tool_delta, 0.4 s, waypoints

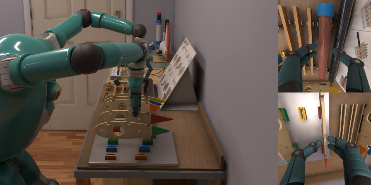R -9 523 1474, -1 99 13, 1 -13 99, 15, tips 0 -16 145, 12 15 147, -12 15 147. L 11 533 2008, 3 100 0, 100 -3 1, 42, tips 0 30 146, 12 -29 147, -12 -29 147. Base. Camera 628, 0 29 96, 100 -1 0

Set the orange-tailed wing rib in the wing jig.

R501541475500500500501t500500500i500500500m500500500 L500500500500500500501t500500500i500500500m500500500 B500500500
